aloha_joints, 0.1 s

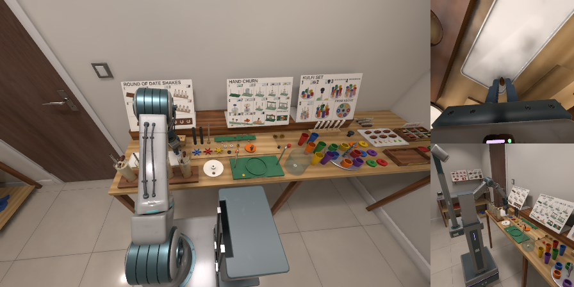R joints 92 48 13 96 -22 37 -104, 111 -549 26, -6 -4 -100, 61 -79 -1, 15. Torso joints 524. Base. Head -95 47. Camera -83 69 736, -6 -69 -73, -100 8 0
[1.611, 0.834, 0.222, 1.676, -0.384, 0.648, -1.808, 0.14, 0.524, 0.000, 0.000, 0.000, -1.654, 0.812]

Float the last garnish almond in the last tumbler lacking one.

[1.606, 0.849, 0.216, 1.673, -0.389, 0.634, -1.803, 0.14, 0.524, 0.000, 0.000, 0.000, -1.651, 0.812]
